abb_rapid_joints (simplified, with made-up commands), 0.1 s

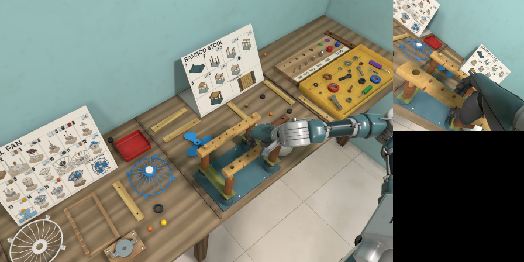R joints 93 59 -86 122 60 -79 67, 521 -159 250, 1 -1 -100, 100 -1 1, 28, tips 16 21 124, 24 64 125, 6 64 125, -10 40 60, -20 38 54. Torso joints 705. Base. Camera 156 398 1181, 48 -38 -80, -61 -79 0
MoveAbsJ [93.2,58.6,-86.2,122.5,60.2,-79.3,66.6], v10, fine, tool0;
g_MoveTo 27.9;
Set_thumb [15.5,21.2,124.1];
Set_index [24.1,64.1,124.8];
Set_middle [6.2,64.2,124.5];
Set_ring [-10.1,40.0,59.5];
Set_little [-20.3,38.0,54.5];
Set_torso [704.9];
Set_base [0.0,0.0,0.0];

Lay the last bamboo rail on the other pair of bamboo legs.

MoveAbsJ [92.8,58.4,-86.4,122.4,59.8,-79.4,66.6], v30, fine, tool0;
g_MoveTo 13.1;
Set_thumb [18.4,54.0,112.9];
Set_index [21.4,47.3,118.8];
Set_middle [5.4,48.3,117.6];
Set_ring [-10.4,40.3,58.9];
Set_little [-19.5,37.8,54.7];
Set_base [0.1,-0.1,0.0];
